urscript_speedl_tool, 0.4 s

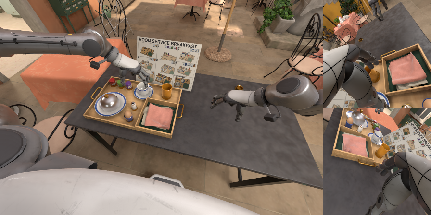R 282 465 302, 0 100 1, -73 0 69, 97, tips 9 -6 134, 26 108 136, 7 107 135, -11 44 72. L -130 422 440, 0 100 0, -100 0 -7, 93, tips 10 4 134, 26 -106 136, 7 -105 136, -11 -43 71. Base. Head 14 54. Camera 1478, 0 81 58, 100 0 0

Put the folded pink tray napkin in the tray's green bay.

speedl(in_tool([-0.018, -0.067, -0.040, 0.00, 0.01, 0.20]), a=5) # right
rq_move(13) # right
set_thumb([0.000, 0.000, 0.000]) # right
set_index([0.000, 0.000, 0.000]) # right
set_middle([0.000, 0.000, 0.000]) # right
set_ring([0.000, 0.000, 0.000]) # right
speedl(in_tool([0.013, 0.040, -0.046, -0.01, -0.01, -0.13]), a=5) # left
rq_move(13) # left
set_thumb([0.000, 0.000, 0.000]) # left
set_index([0.000, 0.000, 0.000]) # left
set_middle([0.000, 0.000, 0.000]) # left
set_ring([0.000, 0.000, 0.000]) # left
set_base([0.000, 0.000, 0.000])
set_head([0.00, 0.00])
